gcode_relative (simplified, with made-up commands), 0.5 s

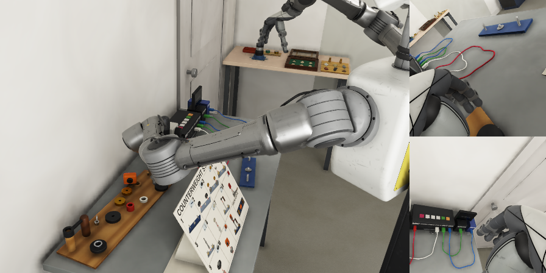R 650 -183 1324, 0 0 -100, 100 0 0, 104, tips 9 -10 133, 25 112 135, 7 113 135, -11 113 131. L 693 275 885, 0 0 -100, -27 96 0, 70, tips 12 -8 134, 26 -94 136, 6 -94 135, -11 -43 71. Base. Camera -340 879 1703, 70 -53 -48, -59 -80 3

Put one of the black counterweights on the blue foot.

T1 G91 G1 X-0.3 Y-0.5 Z0.1
T2 G91 G1 X9.0 Y2.6 Z-6.4 A0.1 B0.3 C-2.2 S69.9
